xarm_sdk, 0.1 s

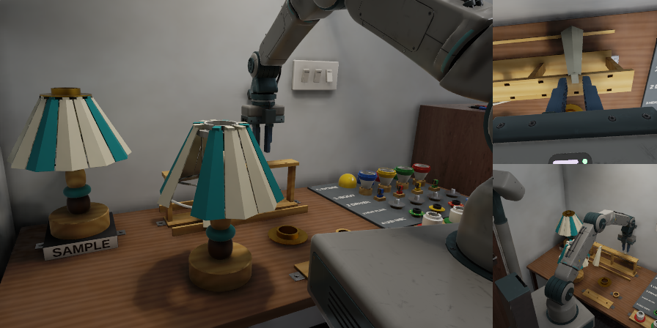R 694 147 951, 1 -1 -100, 23 -97 1, 22. Base. Camera -206 389 1157, 94 -21 -26, -21 -98 2
arm.set_servo_cartesian([693.7, 147.3, 950.6, 179.4, -0.3, 13.1])
arm.set_gripper_position(170)
base.move(0.0, 0.0, 0.0)

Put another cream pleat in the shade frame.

arm.set_servo_cartesian([692.9, 147.4, 947.9, 179.3, -0.4, 13.2])
